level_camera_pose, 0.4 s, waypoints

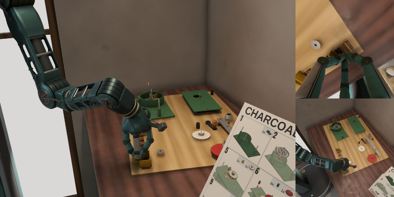R -56 522 840, 0 100 0, -87 0 -49, 5, tips 0 -10 152, 11 6 153, -8 4 153. Base. Camera 562, -2 37 93, 100 5 0
R486630460500600500413500451005t500500500i500500500m500500500 B500500500

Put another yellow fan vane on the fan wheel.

R486627460500600500413500451000t500513494i484491491m514491490
